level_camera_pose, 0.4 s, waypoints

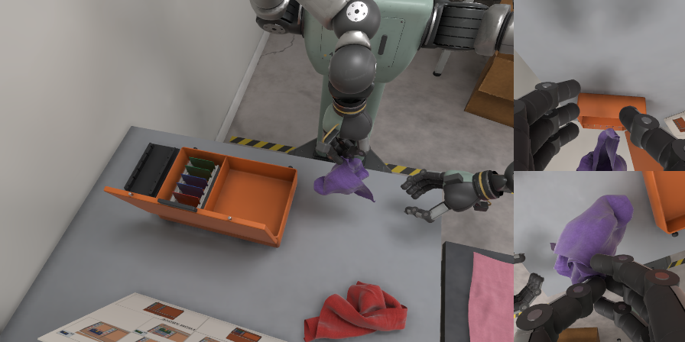R 139 624 455, 8 100 2, -81 5 59, 0, tips 0 -3 142, 23 2 144, 0 12 148, -23 1 144. L 308 767 407, -67 71 21, -30 0 -96, 36, tips 0 28 144, 23 -26 146, 0 -26 146, -23 -26 147. Base. Camera 896, -7 83 55, 100 9 0
R535656364508600502419505559000t500500500i500500500m500500500r500500500 L577692352433571521470500404036t500500500i500500500m500500500r500500500 B500500500

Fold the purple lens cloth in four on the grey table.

R534659364502600499410502543000t500506497i500499500m500489496 L577692351433571521470500405036i500501500m500501500r500501500
